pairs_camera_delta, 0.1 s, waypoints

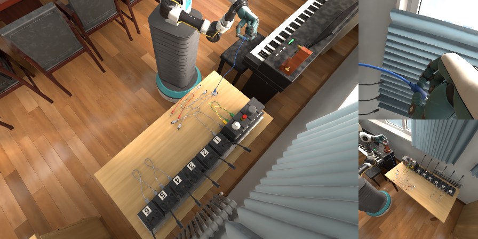R 314 -382 828, -26 96 15, 96 27 -10, 2, tips 18 34 106, 18 57 108, 7 45 63, -10 43 56, -22 42 51. Base. Camera 1199, 0 -35 -94

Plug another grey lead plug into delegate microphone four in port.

position x=+0 y=-2 z=+0 rotation rx=+0.0 ry=+0.2 rz=-0.2 grip=-2 thumb thumb_x=+0 thumb_y=+5 thumb_z=-2 index index_x=+1 index_y=-5 index_z=-3 middle middle_x=+0 middle_y=-1 middle_z=+2 ring ring_x=+0 ring_y=+0 ring_z=+0 little little_x=+1 little_y=-1 little_z=+1 | base forward=+0 left=+0 turn_left=+0.0
